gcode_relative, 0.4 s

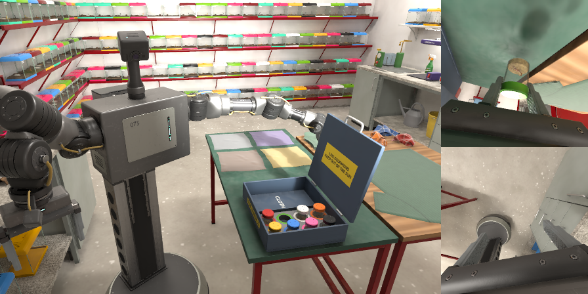R 474 -449 354, 0 0 -100, 0 -100 0, 110. L 557 730 84, 58 -19 -79, 31 95 0, 45. Base. Camera 1059 -509 799, -67 62 -42, 68 73 0

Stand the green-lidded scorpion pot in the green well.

T2 G91 G1 X-47.4 Y10.1 Z30.2 A0.2 B0.0 C0.7 S35.7
